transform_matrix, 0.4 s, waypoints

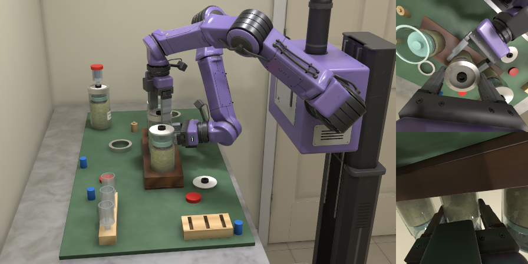R 498 -74 105, 97 -22 -10, 22 98 0, 74. L 495 -74 176, 0 0 -100, -37 93 0, 74. Base. Camera 584 1337 735, -13 -91 -40, -99 14 1
right matrix: -0.102 0.221 0.970 0.498 0.024 0.975 -0.220 -0.074 -0.995 0.001 -0.104 0.105; gripper: 0.074
left matrix: -0.929 -0.371 0.004 0.495 -0.371 0.929 0.000 -0.074 -0.004 -0.001 -1.000 0.176; gripper: 0.074
base: 0.000 0.000 0.000

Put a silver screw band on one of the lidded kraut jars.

right matrix: -0.102 0.220 0.970 0.498 0.024 0.976 -0.219 -0.074 -0.994 0.001 -0.105 0.105; gripper: 0.063
left matrix: -0.851 0.525 0.002 0.496 0.525 0.851 -0.004 -0.074 -0.004 -0.002 -1.000 0.174; gripper: 0.064
